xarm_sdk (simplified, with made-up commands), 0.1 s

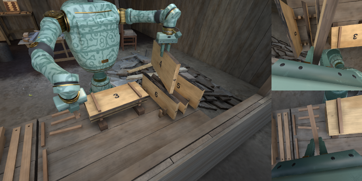R 520 -364 230, -41 2 -91, 5 100 0, 15. L 547 195 368, 0 -1 -100, -48 -88 1, 20. Base. Camera 1012 -423 671, -60 52 -61, 64 77 3
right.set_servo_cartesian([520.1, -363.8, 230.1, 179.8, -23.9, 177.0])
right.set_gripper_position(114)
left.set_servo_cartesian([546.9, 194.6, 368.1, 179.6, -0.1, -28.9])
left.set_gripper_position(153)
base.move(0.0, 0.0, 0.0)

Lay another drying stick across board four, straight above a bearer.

right.set_servo_cartesian([520.0, -363.7, 230.4, 179.9, -24.0, 177.1])
right.set_gripper_position(0)
left.set_servo_cartesian([546.6, 194.7, 371.0, 179.5, -0.2, -28.9])
left.set_gripper_position(0)
base.move(-13.9, 18.3, -4.8)
